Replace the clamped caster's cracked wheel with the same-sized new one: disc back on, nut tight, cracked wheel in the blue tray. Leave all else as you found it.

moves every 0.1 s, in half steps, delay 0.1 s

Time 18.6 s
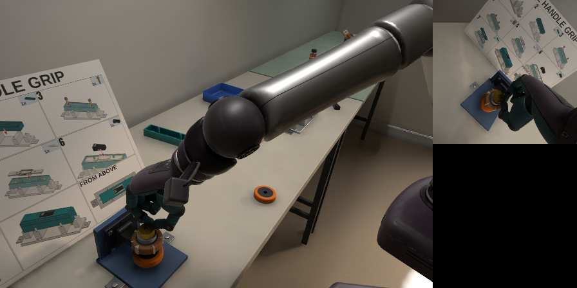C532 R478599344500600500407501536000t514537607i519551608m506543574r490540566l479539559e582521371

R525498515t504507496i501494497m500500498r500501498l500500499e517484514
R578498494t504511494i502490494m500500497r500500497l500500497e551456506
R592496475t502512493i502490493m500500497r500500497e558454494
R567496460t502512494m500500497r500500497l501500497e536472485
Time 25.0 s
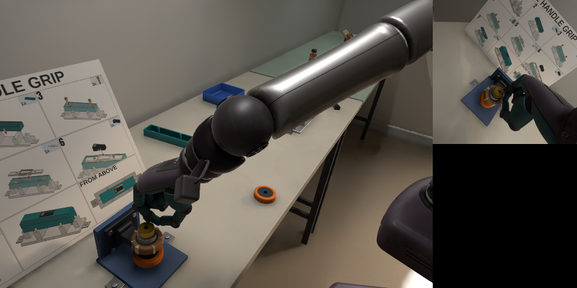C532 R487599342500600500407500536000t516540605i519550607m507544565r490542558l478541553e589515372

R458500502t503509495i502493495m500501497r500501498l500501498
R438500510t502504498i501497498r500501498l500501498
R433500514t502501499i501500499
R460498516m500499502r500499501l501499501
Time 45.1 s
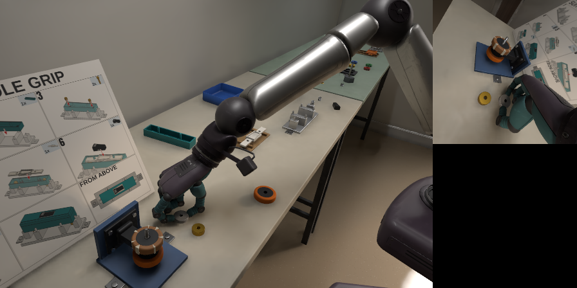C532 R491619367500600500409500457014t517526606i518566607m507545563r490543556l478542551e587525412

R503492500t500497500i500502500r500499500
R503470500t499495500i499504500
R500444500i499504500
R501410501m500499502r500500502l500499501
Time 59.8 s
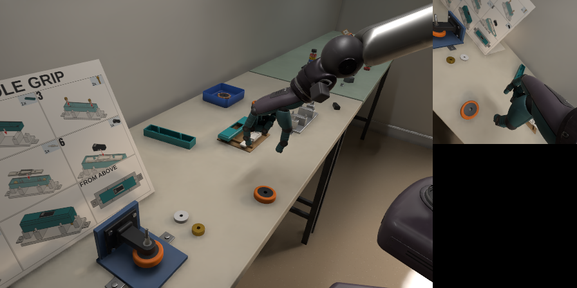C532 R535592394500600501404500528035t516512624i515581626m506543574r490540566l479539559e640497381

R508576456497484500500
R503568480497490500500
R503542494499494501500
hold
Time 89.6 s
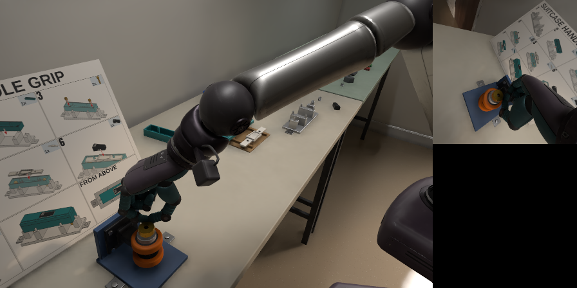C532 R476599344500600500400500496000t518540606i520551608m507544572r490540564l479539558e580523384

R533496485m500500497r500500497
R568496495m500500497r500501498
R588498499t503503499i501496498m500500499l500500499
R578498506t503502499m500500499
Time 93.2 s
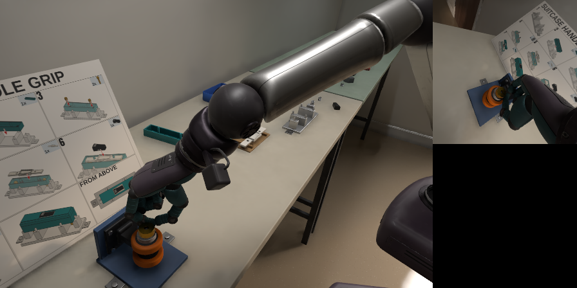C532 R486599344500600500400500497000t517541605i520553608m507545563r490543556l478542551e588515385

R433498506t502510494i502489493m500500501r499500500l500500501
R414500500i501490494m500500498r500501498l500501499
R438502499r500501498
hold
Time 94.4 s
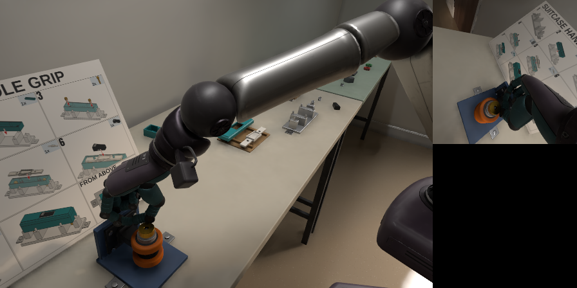C532 R474599342500600500400500497000t516540605i520552607m507544566r490542559l479540553e579523384

R582498499t503504498i501495497m499500501
R588498501t503507495i501491494m499500500r499500500l500500499
R562500507t503508495i502487492m500500498r500500498l500501498
R521498513i501488493m500500497r500501497
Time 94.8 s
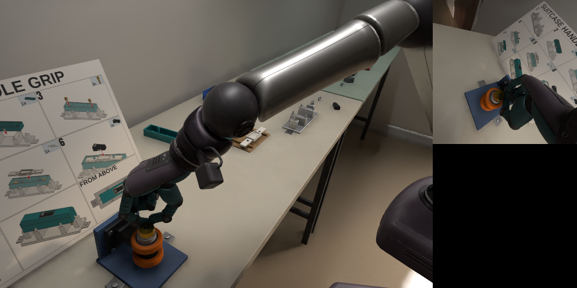C532 R485599344500600500400500497000t517543604i520553607m506544567r490542560l479540554e588515385

R459498515t502509495m500500497l500501498
R415500504m500501498r500501498
R415500484i502490494
R451500469t502510495
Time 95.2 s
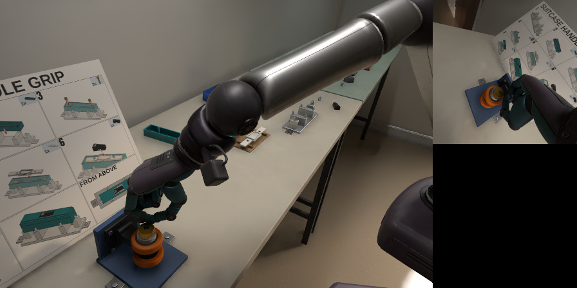C532 R478599344500600500400500496000t517542605i519551607m506545564r490543557l478541552e581522384

R509496478i502489494m500500499l500500499
R552496494t502506497i502494496m500501497r499501498l500501498e532470505
R582496499t502500500i500498499
R588498501i499499499m500500501r499500500l500500501
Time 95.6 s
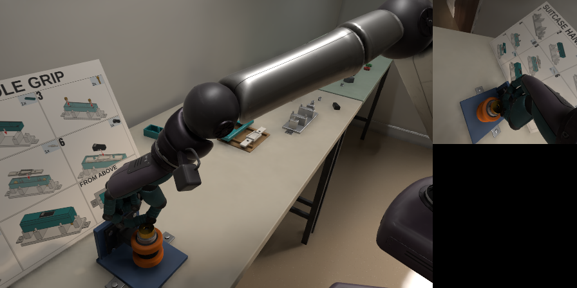C532 R478599343500600500400500497000t516543605i523552608m506546561r490543555l478542550e583519385

R568500501t501500499i496495497m500498505r500499503l501499503
R524500513t502506496i501491494r500498503
R460500511t502510494i502488492m500499502r500499501
R415500504m500501499r500500499l500500499
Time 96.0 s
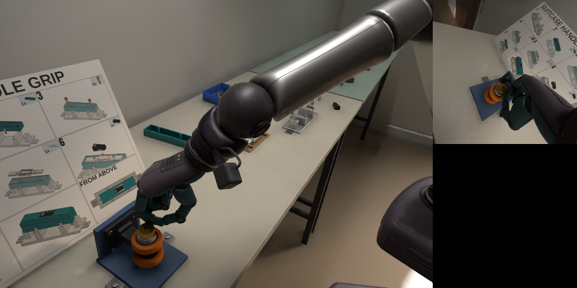C532 R486599344500600500400500497000t517541605i519551607m506544565r490542558l478541552e587516386

R415500484i502489493m500501498
R451500472t502511495r500501499
R507496479t502508496i502491495m500501498r500501498l500501499
R552496494t502503499i501496498m500501497r500501498l500501498
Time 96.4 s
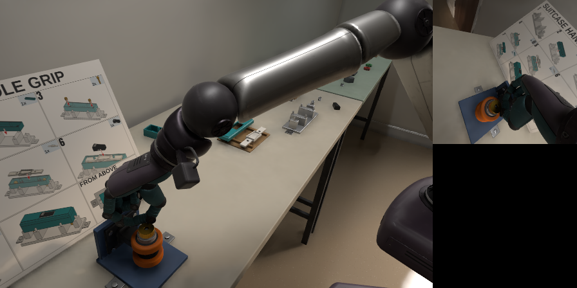C532 R474599342500600500400500496000t516542605i520551607m506545563r490543557l478541551e579523383

R582496499t502499500i500499499m500500499l500501499
R589498500i501500499m500499502r500499501l501499501
R564500508t502501499i501495497m500498505r500499504l501498503
R529500516t502506496i502490494m500499504
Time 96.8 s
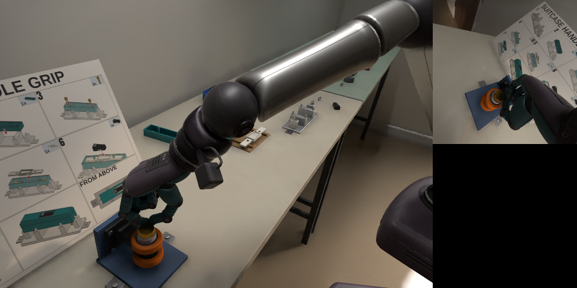C532 R485599343500600500400500497000t517541605i519554609m506545563r490543556l478542551e588515385

R507500516t502510494i502487492m500500501r500500501l501500501
Rm500501498r500501499
Rr500501498l500501499
Rt502511494i502489493l500501499
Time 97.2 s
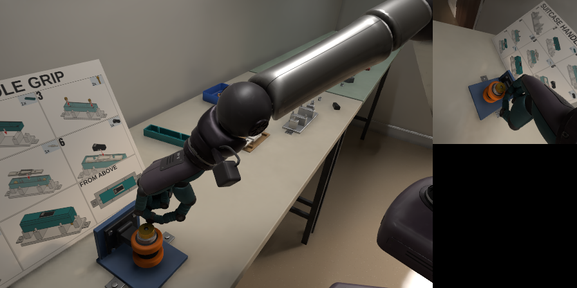C532 R486599345500600500400500496000t517541605i519551607m507545564r490543558l478541552e589515386

Rm500500499r500500498
Rt501506497i501494496m500501497r500501498l500501498
R490498501t500501500i500498499r500501498
R469498499t501500500i501499499m500500501r499500500l501500500
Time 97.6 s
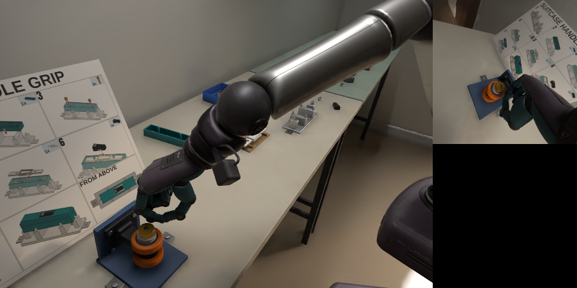C532 R486599346500600500400500496000t517541605i519551608m507546561r490544555l478542550e589515386

R448498498i501499499m500499504r500499502l501499502
R436498495m500498505r500498503l501498503
R442498486t500500499i500499499r500499503l501499503e449546494
R459498472m500499502l500499502
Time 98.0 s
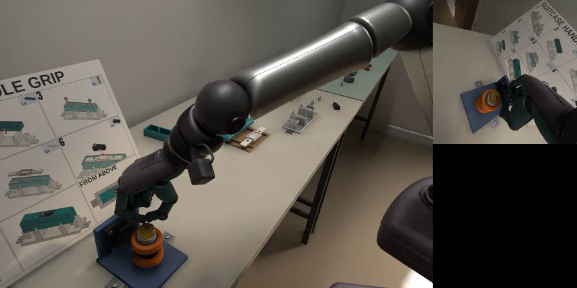C532 R475599344500600500400500497000t517540605i520552608m507544566r490542559l479541553e581522385

R495498472m500500502r500500502l500500502
R536496485r500499501
R568496498t502503499i501497498r500499501l501500501
R589498500t503506498i501493496l501500500
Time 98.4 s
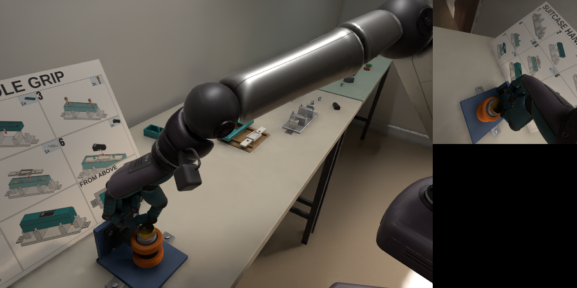C532 R478599343500600500400500497000t515541604i520552607m507544568r490541560l478541555e582521384

R578500506t504509495i502490493m500500498r500501498l500500498
R546500511t502508496i501488492m500500497r500501497
R491500514l500501498
R431500512t502509495m500500497r500501498l500501498
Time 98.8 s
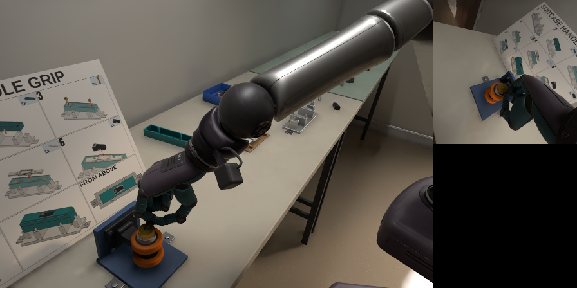C532 R486599344500600500400500497000t517542604i519551607m507544565r490542558l478541553e588515385

R410500496m500501498r500501498
R430500476i502489494m500501498
R481498474t502510495
R533496485t502505498i502493497m500501497r500501498l500501498
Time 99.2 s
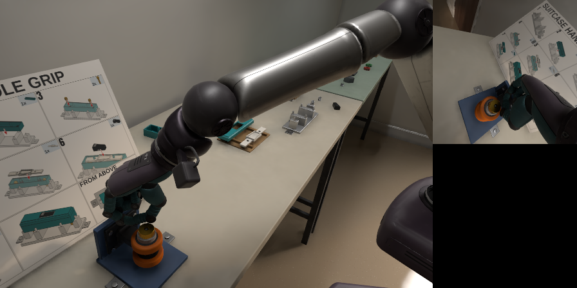C532 R475599342500600500400500497000t516542605i520551607m507545563r490543556l478542551e579523384

R568496498t501500500i500499499
R589498500t502499500m500500501r499500500l501500500
R579502504t502501499i497496498m500499504r500499503l501499503
R549502514t502506497i501488493m500499505
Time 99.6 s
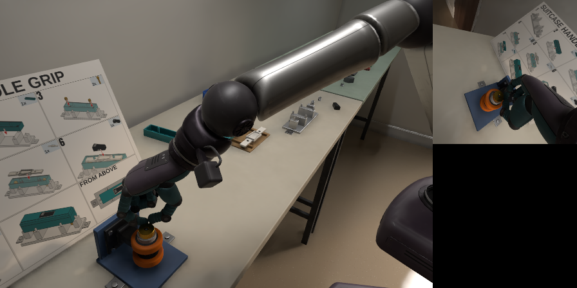C532 R486599344500600500400500497000t517542605i520553609m507545564r490543557l478542552e587516384

R517500520t502510494i503487491m500500502
Rm500500499r500500499l500500499
R500500511i503489493
Rm500500498
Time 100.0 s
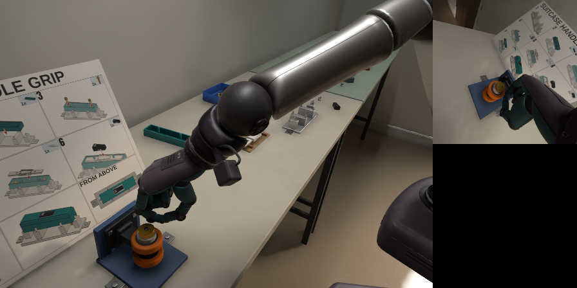C532 R487599346500600500400500496000t517542605i519551607m507545564r490543557l478541552e589515386

Rr500501499
Rt501506497i501493496m500501497r500501498l500501498
R501498501500498500500t501503498i501496497m500500498
R491498503500484500500t500497500i500502499m500499501r500499501l501499501e483516528
R480498503500468500500t500489502i499512500m500498508r500498505l501498505
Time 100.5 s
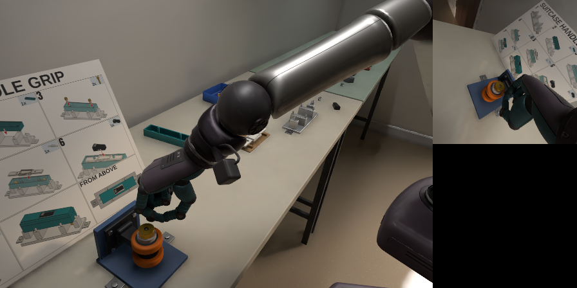C532 R486599346500600500400500494000t517541605i519552607m507545562r490543555l478542550e588516387

R469498502500456500500t499483502i498519501r500497509l501498507
R466498499500450500500t499485502i498516501m500500506l500499505
R466498494500450500500t500491501m499500506
R469498491499450501500t500497499r500500502l500500502
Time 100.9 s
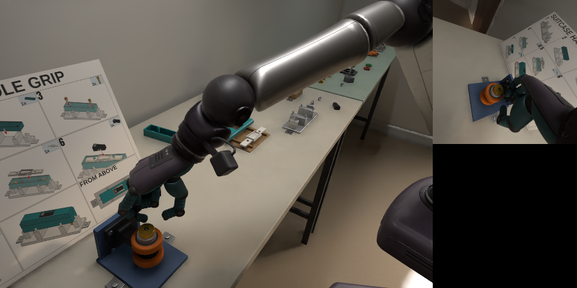C532 R481599346501600500404501471016t516525607i517570608m507543570r490540564l478540557e581523397

R479496487499450501500m500500504r500500502
R490496484499450501500i500499500
R505496476500448500500l501500501
R512498472500450500500t500501500
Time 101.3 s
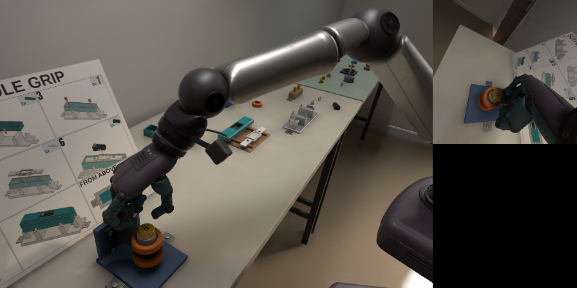C532 R478599344500600500417500445018t517523606i517570608m506543574r490540566l478540558e575533404

R517498472500450500500
R517498478499446501500l500499501
R514496486499432501500
R509498492500414500500
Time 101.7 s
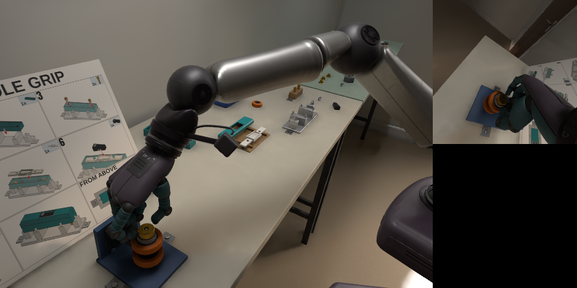C532 R480599339500600500438500422017t517524606i517570608m506543574r490540566l479539559e570541407

R504498496500402500500
R503500497500402500500
R504500499500428500500
R504500499
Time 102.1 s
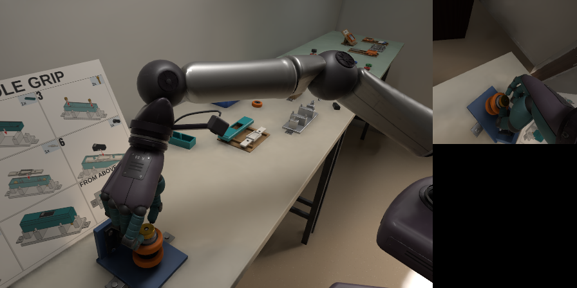C532 R480599338500600500492500400017t517525606i517570608m506543575r490540566l479539560e561555398

R504498501500486500500
R503498500
hold
hold
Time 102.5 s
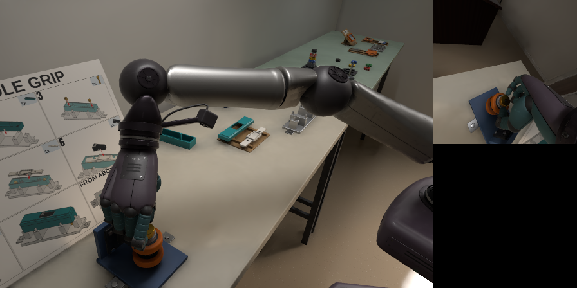C532 R480599339500600500498500400017t517525606i517570608m506543575r490540566l479539560e560557396

R504498499500502500500t501504500i501495499
R504498499500504500500
R504498499500508500500i501495500
R503498500500516500500t500502500i500498500
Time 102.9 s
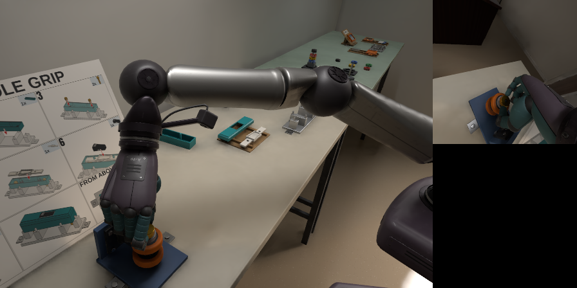C532 R480599338500600500496500400011t517528606i518565608m506543575r490540566l479539560e560556396

R501498501500542500500t500500499i500498499e523474547
R504498501500572500500t500507497i501491496m500500497r500501498l500501498
R503498503500594500500t502514494i503486492r500500497l501500497
R504498501499604501500t502516493i503484491m500500497l501501497
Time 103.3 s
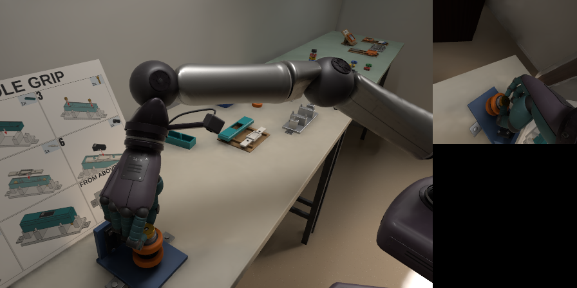C532 R480599338501600501470501405010t517529606i518564607m507543573r490541565l479539558e566548405

R504498501500606503500t503518492i503482491m500500497r500500497l501501497
R506498503500608503500t504518492m500500497r500500497e562388454
R504500504500608500500m500500497r500500497l500500498
R504500504500604500500m500500497r500500497l500500498
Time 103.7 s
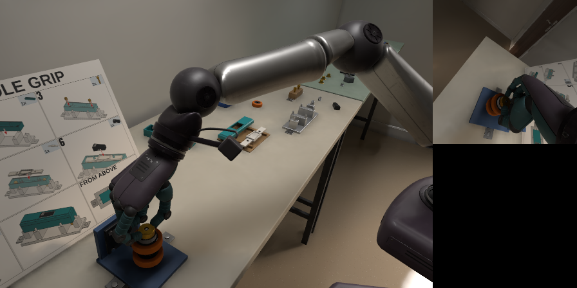C532 R481599338500600501420501440009t513529606i518564608m507543569r490540561l479540555e577530400

R503500506500584500500
R503498500500472500500t509518491m500500497r500501497l500501498
R501498501
Rm500500497l500501498
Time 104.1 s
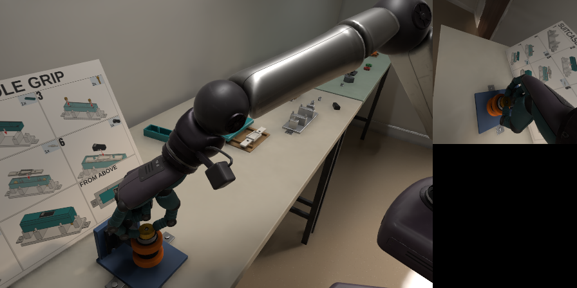C532 R481599338501600501406501465009t512529606i519564608m507543566r491541558l479541553e579526395

Rm500501498r499501499
R503500500501494501500
R503498500t502510496i501489495
Rt500501500i500499500m500499501r501499500l500500501
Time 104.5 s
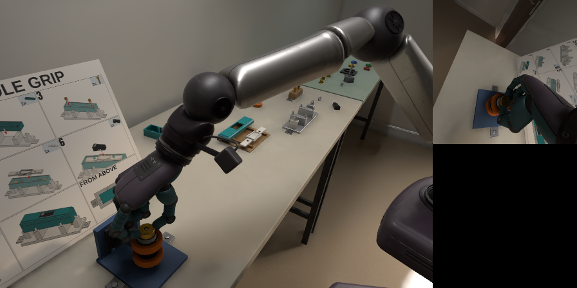C532 R481599338501600500414501448010t516529606i518564608m507544563r490542557l478541551e577529399

R503496500t499498500i500502500
R503494500t500495501i500504500
R501484499t499491500i499510500m500500502r500500502l500499501
R504464499t499487501i498514499m500500506r499499502l501498503
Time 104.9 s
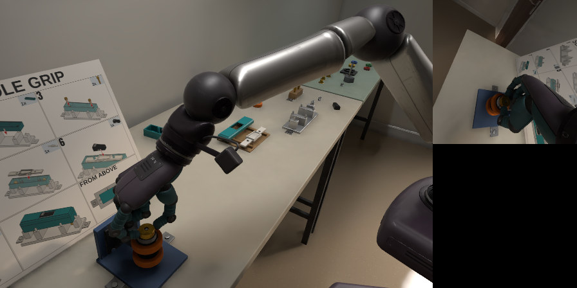C532 R481598338501600501414501449017t515524607i518569608m507543565r491541557l478541552e577528399

R511440500t500491500i498510499m500500506r499500505l500499502
R525418506m500500506r500500504l501498503
R544410511m500500504r500500503l500499505e545462515
R563418517t501500500m500500503r500500502
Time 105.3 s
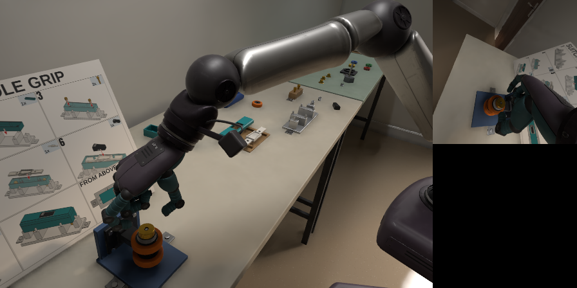C532 R483589339500600501414501449031t515515607i516579607m507543571r490540562l479539555e582524400

R569434517i500499500r500500502
R563452517r500500502
R546468511r500500502
R528482506r500500502
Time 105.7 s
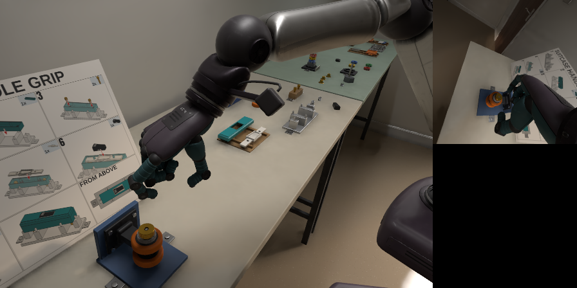C532 R493578342500600501414500449030t516515607i516578607m507543574r490540564l478539559e592516403

hold
hold
hold
hold
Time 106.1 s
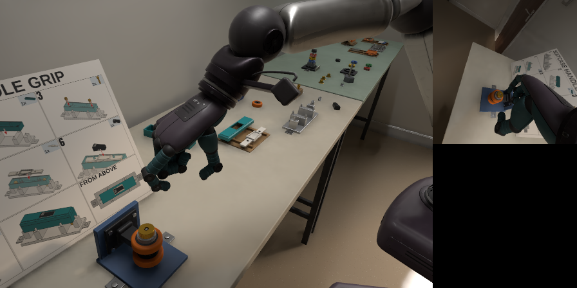C532 R495577342501600501414501449030t516515607i516578607m507543574r490540566l478539559e593516403

hold
hold
hold
hold
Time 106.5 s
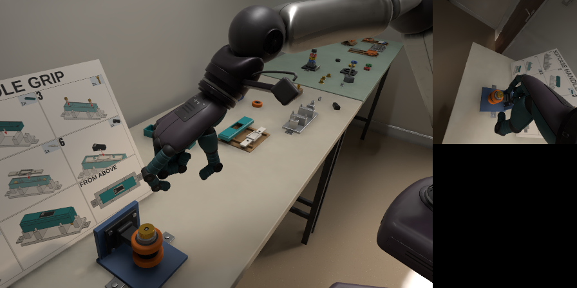C532 R495577342501600501414501449030t516515607i516578607m507543574r490540566l478539559e593516403

hold
hold
hold
hold
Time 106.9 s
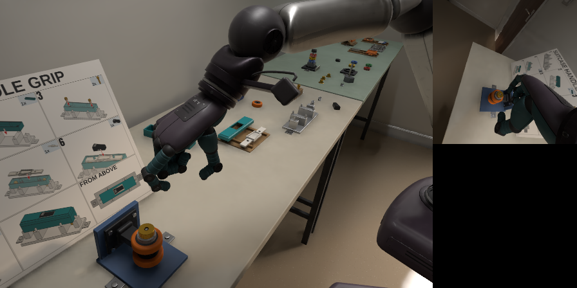C532 R495577342501600501414501449030t516515607i516578607m507543574r490540566l478539559e593516403

done
